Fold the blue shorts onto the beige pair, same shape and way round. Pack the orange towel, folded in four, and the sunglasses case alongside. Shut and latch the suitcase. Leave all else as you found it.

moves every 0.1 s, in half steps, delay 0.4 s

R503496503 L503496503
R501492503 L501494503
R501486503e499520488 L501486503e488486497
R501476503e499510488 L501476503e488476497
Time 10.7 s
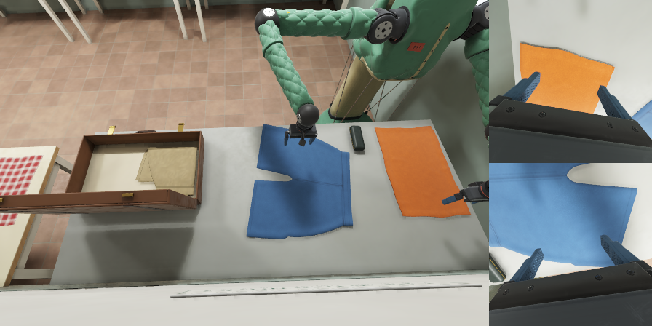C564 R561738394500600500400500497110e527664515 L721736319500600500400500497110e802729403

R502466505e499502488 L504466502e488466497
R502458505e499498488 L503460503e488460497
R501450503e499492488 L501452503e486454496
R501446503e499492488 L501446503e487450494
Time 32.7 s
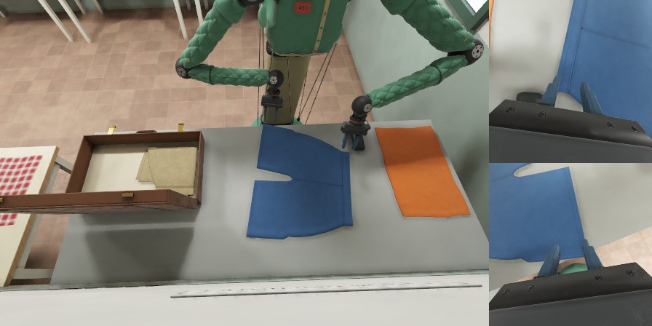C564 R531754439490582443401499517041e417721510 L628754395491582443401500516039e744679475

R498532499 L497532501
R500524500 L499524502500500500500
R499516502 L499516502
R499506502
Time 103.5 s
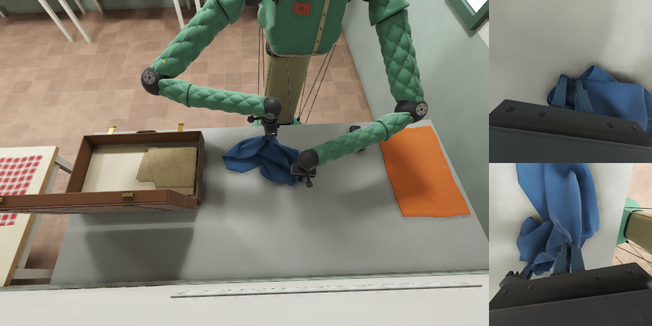C564 R525738403500600499481501598005e405674439 L565770361500600500401500511012e679699414

L497504503
hold
L498502504
L497504503
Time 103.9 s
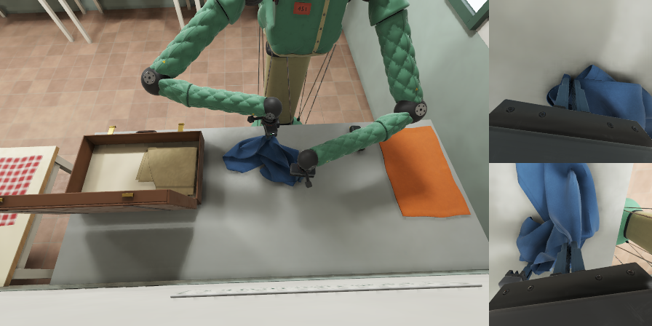C564 R525738403500600499481501598005e405674439 L564770361500600500401500511006e678699414

L499504502500500500490
L501502503
hold
L501504503
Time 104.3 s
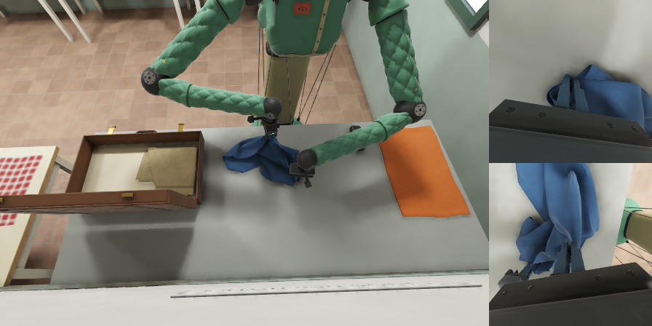C564 R525738403500600499481501598005e405674439 L563770361500600500401500511006e677699414

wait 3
R500494500 L504494502500496500500
R497490497 L506482501500494500500
R494486495 L511466501500490500500
R491482491500498500500 L513450500500486500500
R485476489 L515438500500484500500
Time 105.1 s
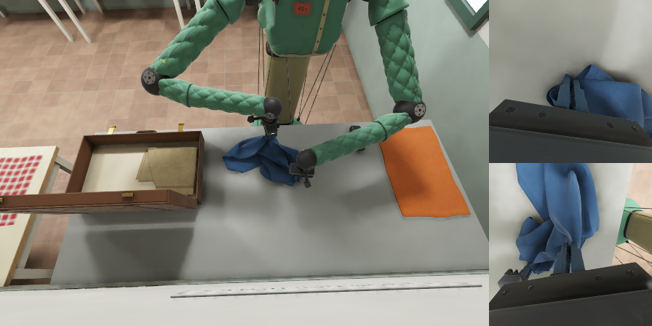C564 R525737403500600499481501598005e405674439 L563770361500600500401500510005e677699414

R482474485e487474499 L517434501500482500500
R481474485501500498500 L517434501500482500500
R479474484501498498500 L517434501500482500500e510480492
R479472484 L516434503500480500500e509480491
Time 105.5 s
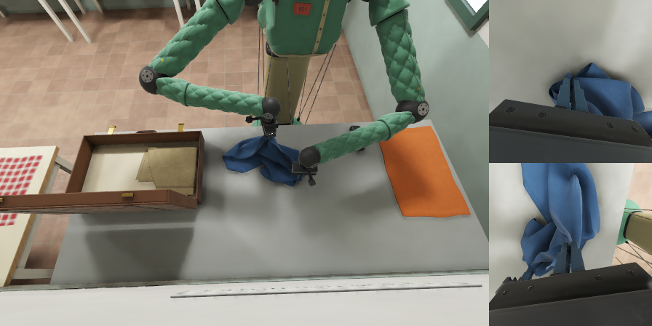C564 R522734401500600499480501598005e403671439 L566760360500600500400500501005e681697413

R476470480500496500500 L516434503500476500500e508484493
R474468479 L515434505500474500500
R472468480499496502500 L515434507500474500500
R468466479499494502500 L516434507500472500500
